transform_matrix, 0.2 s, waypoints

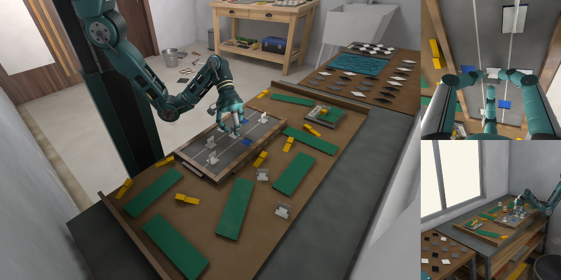R 400 264 61, 18 5 -98, -92 38 -14, 32, tips 0 -24 153, 21 12 153, -21 12 153. Base. Camera 896 -180 563, -64 43 -64, 60 80 -7
matrix: -0.363 -0.915 0.175 0.400 -0.925 0.376 0.050 0.264 -0.111 -0.144 -0.983 0.061; gripper: 0.032; thumb: 0.000 -0.024 0.153; index: 0.021 0.012 0.153; middle: -0.021 0.012 0.153
base: 0.000 0.000 0.000

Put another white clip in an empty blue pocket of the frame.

matrix: -0.363 -0.915 0.176 0.400 -0.925 0.376 0.050 0.264 -0.112 -0.144 -0.983 0.063; gripper: 0.033; thumb: 0.000 -0.025 0.153; index: 0.021 0.013 0.153
